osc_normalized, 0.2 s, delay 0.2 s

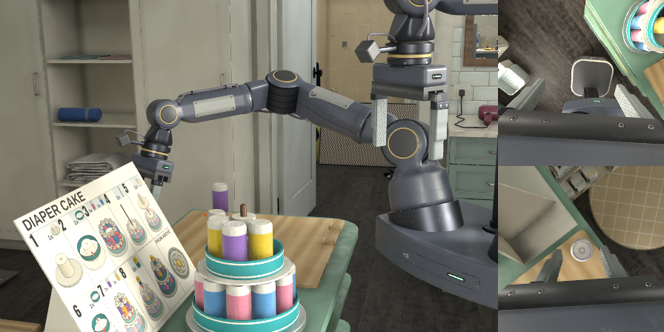R 606 -492 141, 33 7 -94, 21 -98 0, 59. L 416 161 375, 0 0 -100, 0 -100 0, 110. Base. Camera 1102 884 576, -48 -85 -23, -87 50 -2

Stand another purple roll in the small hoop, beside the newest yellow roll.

[0.002, -0.002, -0.098, 0.000, 0.000, 0.000, -0.07, 0.000, 0.000, 0.000, 0.000, 0.000, 0.000, -1.00, 0.000, 0.000, 0.000]
